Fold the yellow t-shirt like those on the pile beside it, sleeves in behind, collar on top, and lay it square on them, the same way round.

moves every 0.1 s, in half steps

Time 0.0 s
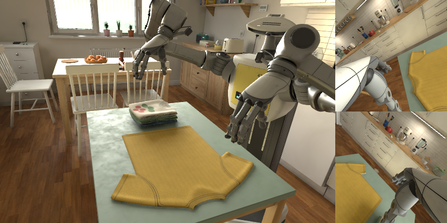C524 R488554457500600500419500441104t509490633i525612635m507613635r489613631e487536549 L553565372500600500581500559104t509510633i525388635m506387635r489387631e648559365

R501498502 L501498502
R501500502
hold
Re498498501 Le500498500
Re496494501 Le502494499
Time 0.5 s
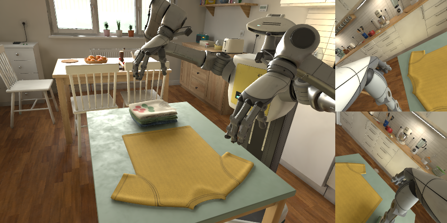C524 R488554456500600501419500441104t509490633i525612635m507613635r489613631e486535549 L553565372500600500581500559104t509510633i525388635m506387635r489387631e648558365

Re496492501 L503500503e504492499
Re496492501 Le504492501
Re495490504 L501500502e504490501
Re495488504 Le504486501
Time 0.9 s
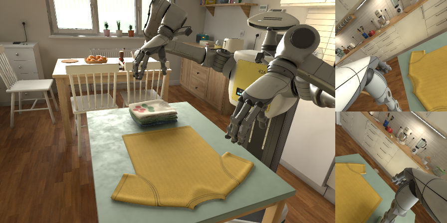C524 R488554456500600500419500441104t509490633i525612635m507613635r489613631e486533550 L553565372500600500581500559104t509510633i525388635m506387635r489387631e650556365

Re495486504 Le506486500
Re495486504 Le506484500
Re495484504 Le507484502
Re495482504 Le507484502
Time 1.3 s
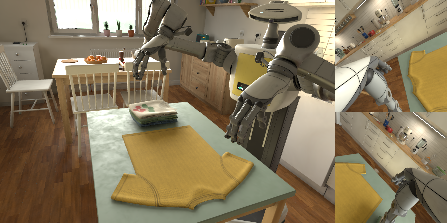C524 R488554456500600500419500441104t509490633i525612635m507613635r489613631e485529551 L553565372500600500581500559104t509510633i525388635m506387635r489387631e652552365

Re496480506 Le507482502
Re495482504 Le507482502
Re497484503 Le507482502
Re497486503 Le505486502
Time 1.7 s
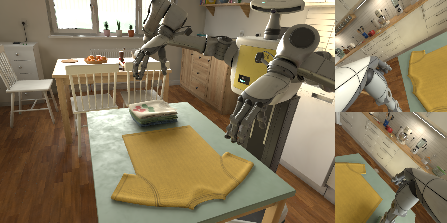C524 R488554457500600501419500441104t509490633i525612635m507613635r489613631e484525553 L553565372500600500581500559104t509510633i525388635m506387635r489387631e654547365

Re497484503 Le503486503
Re497482503 Le503482503
Re497482503 Le505482502
Re499484503 Le503484503
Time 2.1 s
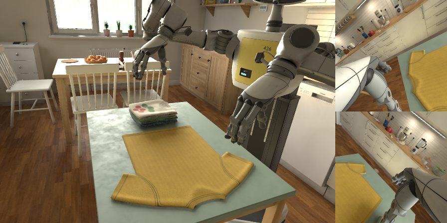C524 R488554457500600500419500441104t509490633i525612635m507613635r489613631e484520554 L553565372500600500581500559104t509510633i525388635m506387635r489387631e656543366

Re498486501 Le501486504
Re498484501 Le501486504
Re498486501 Le501488504
Re500490500 Le501492504
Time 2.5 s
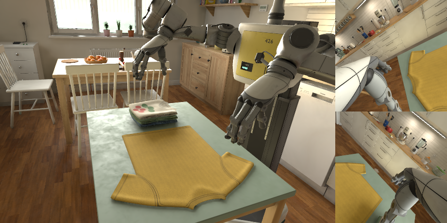C524 R488554456500600500419500441104t509490633i525612635m507613635r489613631e483517554 L553565372500600500581500559104t509510633i525388635m506387635r489387631e657540367

L501496504
Re500496500 Le498496501
R501496502 L501496502
hold
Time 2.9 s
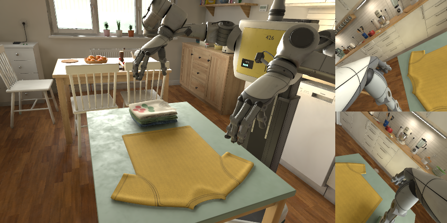C524 R488554456500600500419500441104t509490633i525612635m507613635r489613631e483515554 L553565372500600500581500559104t509510633i525388635m506387635r489387631e658539367

hold
R501498504
hold
hold
R499500503t500502501i500498501m500497500r500498500 L495500504t500498501i500503501m500503500r500503500
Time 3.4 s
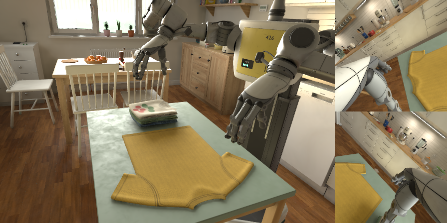C524 R488554457500600500419500441104t509490633i525612635m507613635r489613631e483515555 L553565372500600500581500559104t509510633i525388635m506387635r489387631e658539367

R496504501500502500500t500509502i500495501r500495500 L488502502500502500500t500491502i500505501r500505500
R494510500500504500500t500501500i500499500m500499500r500499500 L475508502500504500500t500499500i500501500m500501500r500501500
R491516499500506500500t500502500i500499499m500497500r500497500 L465512504500506500500t500498500i500502500m500503500r500502500
R487524498498508501500t500502499m500495500r500496500 L455516505498508501500t500498499i500504499m500505500r500504500
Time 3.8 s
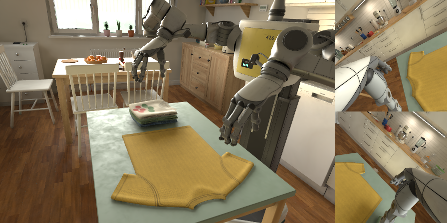C524 R487556456500600501418501443098t509494634i525605637m507610635r489610631e483516554 L548567373500600501582499557100t509506634i525391635m506390635r489390631e653541367

R485528499498510501500t501504500i500501499 L444520505498510501500t501496500i500505500r500505500
R483532500500510500500t501504500i500498498m500495500r500495500 L436524506500510500500t501496500i500504500m500505500r500505500
R480538499500510500500t500507501i500504499m500498500 L430528506501510502500t500494501i500503501m500502500r500506500
R478542497500512500500t501523501i500495501m500493500r500497500 L424530506499512503500t501479501i499512501m500507500
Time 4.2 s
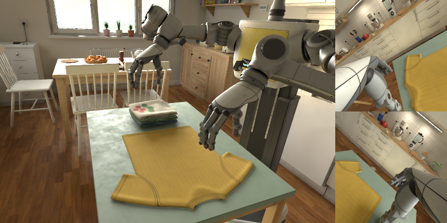C524 R483562456500600500414500449089t510498634i524602637m506604635r489605631e483520553 L537571373501600501586499551089t510502634i525396636m506396635r489395631e641546368

R478544497498512501500t500501500i500505499m500498500r500498500 L421534505499512503500t500498500i500502500m500502500r500502500
R476546498498512501500t500499499i500499499m500495500r500495500 L417534506499512503500t500500499i500501499m500505500r500503500
R476550498500512500500t499495499i500498498m500495500r500495500 L415538507499510503500t500504499i501500499m500505500r500505500
R475550496500510500500t500500499i500493499r500495500 L414540508498510501500r500505500
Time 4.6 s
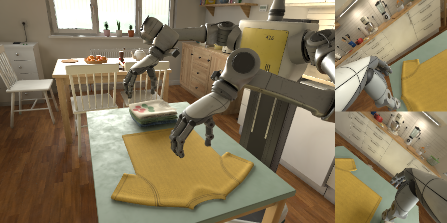C524 R478574454501600500410501457080t511505634i524603636m506598635r489599631e483525552 L518580374500600500590499543077t511495634i525402635m506402635r489401631e627550372

R477554495499510503500t500503500i500491499m500495500r500495500 L413542506498510501500t501497500i500505500m500505500r500505500
R478554497499508503500t501503500i501491500m500495500r500495500 L417542504499508503500t501496500i500505500m500505500r500505500
R478554497500506500500t501504500i500496500m500495500r500495500 L421542505499506503500i500505500m500505500r500505500
R480554497500504500500i500496500m500495500r500495500e506538492 L425542506499504503500t501496500i500505500m500505500r500505500
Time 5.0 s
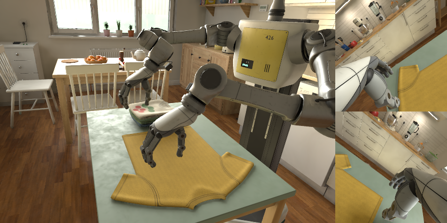C524 R472586453500600500407500463068t512508634i525592636m506592635r489593631e484531550 L500589374501600500593499537067t512491634i525408635m506408635r489408631e611553379

R482554498498504501500t501504500i500496500m500495500r500495500 L430544506499504503500t501496500i500505500m500505500r500505500
R485552499t501504500i500496500r500496500 L437544503t501496500r500503500
R485550499t501504500i500495500m500497500r500496500 L444542503t500495500i500503500r500503500
R489548498t501504500m500498500 L453542504t501480498i499511499m500506499
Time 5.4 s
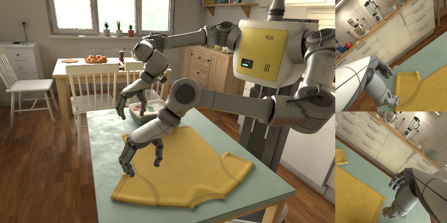C524 R468597452501600500407500464059t512513634i525588636m506587635r489588631e485538550 L486599375501600500593499535058t513486634i525413635m506413635r489412631e598555387

R489546498501500502500t500510499i500494499m500496499r500497500 L459540504t500499500i500503500m500503500r500503500
R491542499t500501500i500499500m500499500r500499500 L467538503t500498500i500502500m500501500
R494540500t500501500i500497500m500497500r500497500 L471536502t499505501m500501501r500503500
R496534499t500504500i500497500m500499500 L477532502m500501500
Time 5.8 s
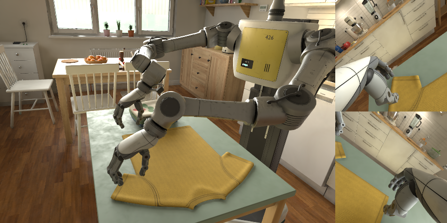C524 R466607452500600500407500464051t513517634i525584635m506585635r489585631e486542549 L477608376501600500593499535048t513481634i525417635m506416635r489415631e590556394

R497530499t501516498i500491499m500496499r500496500 L484526502t500499500i500501500
R498524501t500502500i500498500m500498500r500498500 L488522502t500497500m500501500r500502500
R500520500t500505500i500496500m500497500r500497500 L492516501t501489498i500505499m500503499r500503500
R500512500t499495501i500502501m500498501 L496510501t500498500i500502500m500503500
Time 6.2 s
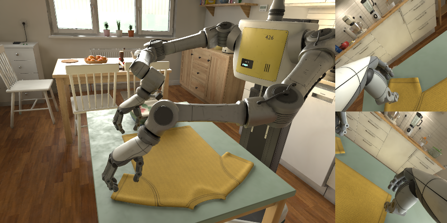C524 R465613452500600500407500464040t514524634i525579635m506581635r489582631e487545548 L474613376500600500593500536043t514478634i525419635m506418635r489418631e585557399

R503506501 L501506502t500491498i500505499m500503499
R503502501 L503504501t499504501i500500501m500501501
L503500501
Rt500499500
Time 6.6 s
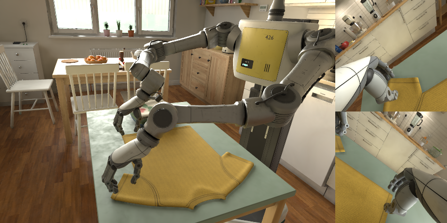C524 R465614452500600500407500464041t514523634i525580636m506580636r489580631e487546548 L473614376500600500593500536039t514476634i525421635m506420635r489419631e585558399

hold
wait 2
R504496501 L505496502
R504494501 L507494502
hold
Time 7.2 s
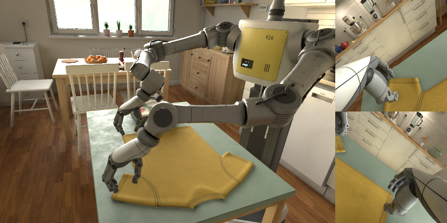C524 R465614452500600500407500464042t514522634i525580636m506580636r489580631e487545548 L474614376500600500593500536041t514478634i525421636m506420636r489419631e585558399

hold
hold
R503502501 L503500501
R503508501 L503506501
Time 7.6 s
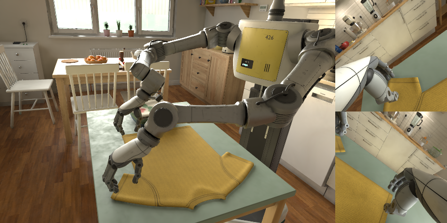C524 R465614452500600500407500464042t514522634i525580636m506580636r489580631e487545548 L474614376500600500593500536041t514478634i525421636m506420636r489419631e585558399

R502512499 L503512501
R502514499 L503514503
R503512501 L503514503
R503508501 L504514501
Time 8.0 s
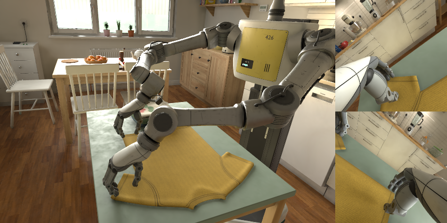C524 R465617452500600500407500464042t514522634i525580636m506580636r489580631e488547548 L474618376500600500593500536041t514478634i525421636m506420636r489419631e585559400

L504512501
L504508501
R503500501 L503506501
L503506501
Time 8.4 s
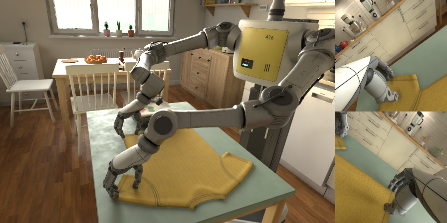C524 R465618452500600500407500464042t514522634i525580636m506580636r489580631e488547547 L474619376500600500593500536041t514478634i525421636m506421636r489419631e585560401

R502502499 L504506501
R500502500
R500502500
R502502499 Lm501499500
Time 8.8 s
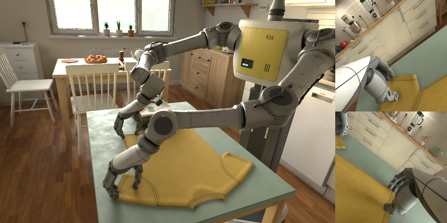C524 R465618452500600500407500464042t514522634i525580636m506580636r489580631e488548547 L474619376500600500593501536042t514478634i525421636m506421636r489419631e584560401

R502502499 Lt500500499
Li501499499
R503502501
R503504501 L505506502m500499500
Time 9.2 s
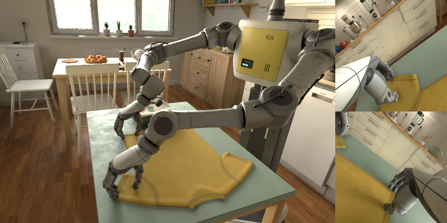C524 R465619452500600500407500464042t514522634i525580636m506580636r489580631e488548547 L474619376500600500593501536042t514479634i525421635m507421635r489419631e585560401

Li500498500r500501500
Lt500493499i499503500m499502499r500504500
Lt501485497i499508499m499505499r500506500
Lt502477495i499512498m499507499
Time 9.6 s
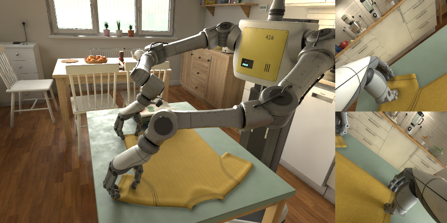C524 R465619452500600500407500464042t514522634i525580636m506580635r489580631e488548547 L474620376500600500593501536030t515470632i525425634m506423634r489424631e585560401

R502500499 Lt501483496r500503500
L504504501t499495500i500504500m500504500r500504500
Lt498504502r500505500
Ri500500499 Lt498507503i500498502
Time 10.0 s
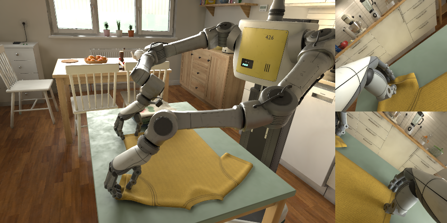C524 R465619452500600500407500464042t514522634i525580636m506580635r489580631e488548547 L473620376500600500593501536015t517461631i524431633m506428634r489429631e584560401

Lt498505502i500499501m500501501r500504500
Rm501500500 Lt499504501i500498501
Lt499504501r500503500
Ri500500501 Lt499504501
Rm500501500
Rt500499501 Lt499504501i501497501
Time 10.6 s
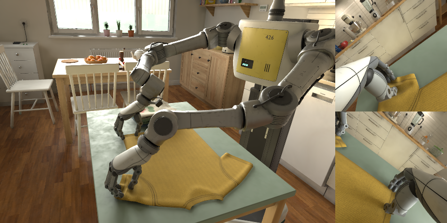C524 R465619452500600500407500464042t514522634i525580636m507580635r489580631e488548547 L474620376500600500593501536020t516466633i524431634m506429634r489433631e584560401

hold
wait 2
Rt500502500i500497500m500498500r500498500 Lt499503501
R503502501t501507499i500496499r500495500 L505504502t499504501i500496501m500498501r500498500
R504504501t502519496i499489498m499495499r500494500 L507504502t499505501r500495500
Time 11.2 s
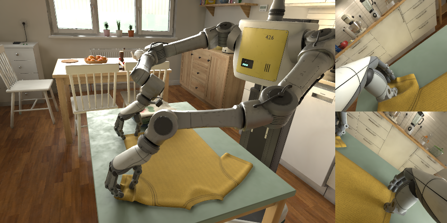C524 R465619452500600500407500464039t514523635i525577636m507579635r489578631e488548547 L474620376500600500593500536022t516468633i525430634m506429635r489433631e584560401

R507504502t504535489i499482495m499490497r500494500 L508506504t499505501i500495501m500497501r500492500
Rt505543481i498476492m499487496 L508506504t499503501i500498501m501499501r500496500
R505500502t503532484i498481493m500488496r500495500
R505500502t501517491i498486495m500492498r500495500 L509506501t500501501m500501501r500502500
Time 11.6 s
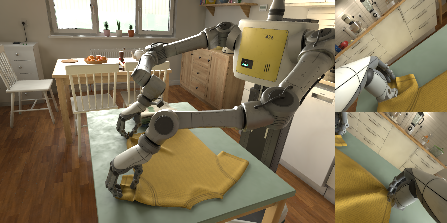C524 R466620452500600500407500464000t519552627i524566633m506566632r489571631e488549547 L474619376500600499593501536025t515469634i525428635m507428635r489427631e585560401

R505502502t500512495i499486496m500496500r500495500 L510506503t499500500r500503500
R504502501t499509497i499487496r500496500 L510508503t501487496i499507498m500504498r500506500
R507502502t499507498i499488497m500497500r500496500 L509508501t503471489i499517495m500509496
R507504502t499506498i499488497r500496500 L509506501t505460480i498524491m500513495
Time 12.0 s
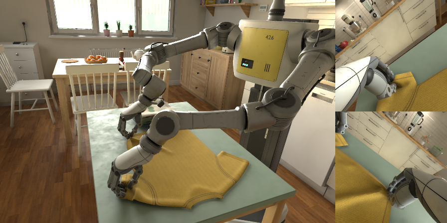C524 R467620452500600500407499464000t519552628i524566634m506565633r489565631e488549548 L475620376500600500593500536000t519452629i524437633m506434633r489433631e586561400

R507504502t499505499 Lt503468483
R508506504t499509497i499486496m500496499r500498500 L507502502t502474486i498518493m500508498r500502500
R508506504t500515493i498484494m500494498r500498500 L508504504t502475486r500503500
R508504504t501520490i497481493m500492498 Lt502475485i496521492m499507498r500504500
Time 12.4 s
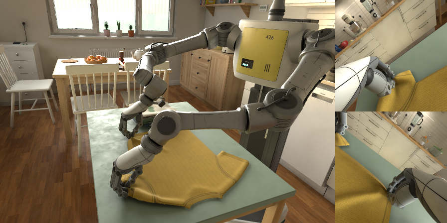C524 R468620453499600499407499464000t519551629i524565635m506564633r489562631e488549548 L476620377499600500593501536000t519447628i526436634m507438632r489435631e587562400

Rt503526484i497476489m500490496r500498500 L507506502t503474484i495522491m499509497r500504500
R505506502t503527483i497475489m500490496 L507506502t503474485i496523491r499504500
R505506502t503528483i499474489m500490496r500498500 L509508501t503473484i499524490m500508497
R507506502t503527483i501474488 L509508501t503473484i499526489m500508497r500502500
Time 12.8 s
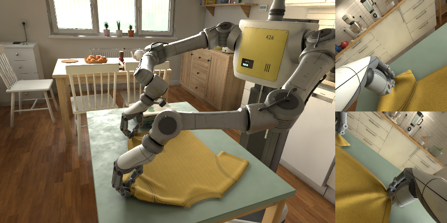C524 R469620453499600500407499464000t520555628i524565635m507562634r489560631e488549548 L476620377499600500593501536000t520446628i526436635m506440633r488440631e588562399

R507506502t503526484i497473488m499489495r500498500 L508508504t503474484m500510496r500502500
R507506502t503526484 Lt503474483
Rt503526484r500498500 Lt503473483i498527488r500502500
Rt503526484i494473488m500489495 L508508499t503473483
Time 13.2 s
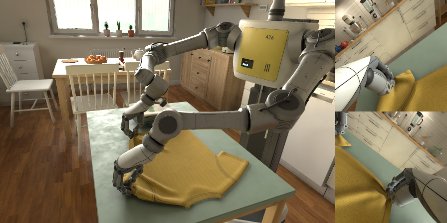C524 R469620453499600499407499464000t520555628i527563635m506561634r489558631e488549548 L477620377499600500593501536000t520446628i523435635m506441633r489442631e588562399

Rt503527483m500488495r500498500 Lt503473483
Rt503527483 Lt503473483
Rt503528482i494473487m499488494r500498500 L504508501t503473483
R503504501t503529482m499487494 Lt503473483
Rt503529482 Lt503473483m500510496
Rt503529481i494472486 Lt503473483
Rt503529481 Lt503473482i497528487
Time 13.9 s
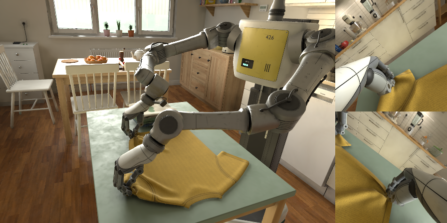C524 R469619453500600500407499464000t520556629i526563636m506561635r489556631e488549548 L477619377499600500593501536000t520445629i523434636m506441634r489442631e589562399

R503506501t503529481r500499500 Lt503473482r500501500
Rt503529480 Lt503472482
Rt503529480 Lt503472483m500511495
Rt503529480 Lt503472482
Rt503529481 L505506502t503472482i494527488m499511495r500501500
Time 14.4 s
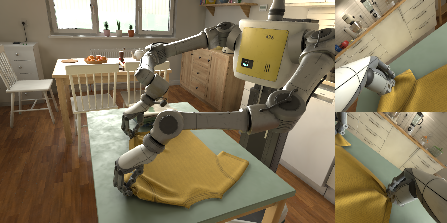C524 R469619453499600500407499464000t520555629i526563636m506561635r489555631e488549548 L477619377499600500593501536000t520445629i527436635m507441634r489443631e589562399

R503504501t503529481 L505504502t503472482
R503502503500500500500t503529480 L505500502500500500500t503472482
R503500503499500503500t503529480 L507494502499500503500t503471482i495528487
R503496503t503529480 L510484503t503471482m500511495r500501500
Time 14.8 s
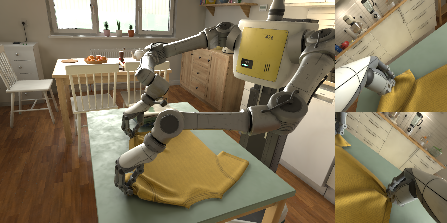C524 R469619453498600499407498464000t520555629i526563636m506561635r489555631e488549549 L478619377498600499593502536000t520445629i525435636m505443634r489444631e590563398

R503490503499500504500t503529480 L511476502499500504500t503471481
R503486503498500505500t503529480 L513470506498500505500t503471481i495530486
R503486503498500505500t503529481 L519468506498498505500t503471481
R506484504498500507500t503529481 L522468509499500504500t503470481
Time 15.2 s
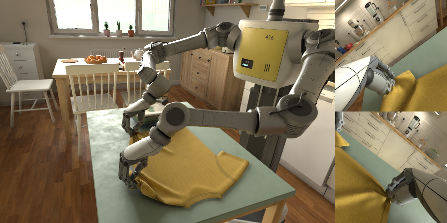C524 R469617454495600498407495465000t520555629i526562636m506560635r489555631e488548550 L480613378495600498593506536000t520445629i526435636m505444634r489445631e595564394

R508484504498498507500t503529481 L527468510498500505500t503470481r500501500
R506486504498500507500t503529481 L532470512498500507500t503470481
R506488506496500508500t503529481m499487494 L537472514497500510500t503471481m501510495
R508488506497500510500t503529480 L538474516497500510500t503471481
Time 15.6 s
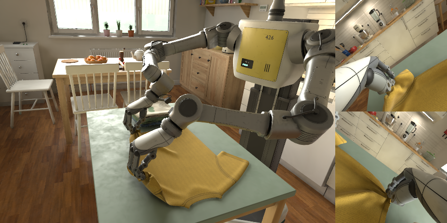C524 R470614455489599496407489464000t520556629i526562636m505559634r489555631e487547551 L486607381489599495593512536000t520444630i526435636m505444634r489445631e603566390

R510488505498500511500t503530481i494471486m500488494 L540476516497500510500t503470480
R510490505496500512500t503530480 L538478516497500510500t503470480
R510492505495500510500t504530480i494471486 L537480514497500510500t503470480
R511492507497500510500t504530480i494470485m500488494r499499500 L535482515497500510500t503470480e536510489
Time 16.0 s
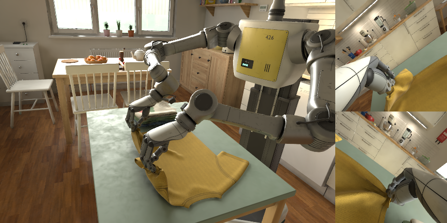C524 R472613455482598493408481465000t520556629i525563636m506558635r489555631e487547552 L493603383483598493591519536000t520444630i526435636m506444634r489445631e613570387

R508494506497500510500t503530480 L533486514496500508500t503470480
R508496504496500508500t504530480r500499500 L527490511498500507500t503470480
R506498504498500505500t504530480 L520494508498502505500t503470480
R503498503t504530480 L513494506499502504500t503470480
